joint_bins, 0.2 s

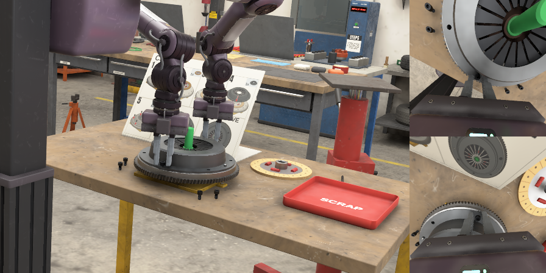R joints 87 14 -121 71 -59 7 -57, 533 -92 872, 0 0 -100, 46 -89 0, 20. L joints 79 -10 -113 92 -69 -12 40, 290 -102 872, 0 0 -100, 47 -89 0, 20. Torso joints 825. Base. Camera -870 -909 1296, 83 50 -24, 53 -84 9

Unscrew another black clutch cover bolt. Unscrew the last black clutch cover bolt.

117 135 148 125 115 115 201 45 136 126 121 132 136 134 49 46 128 128 128 128
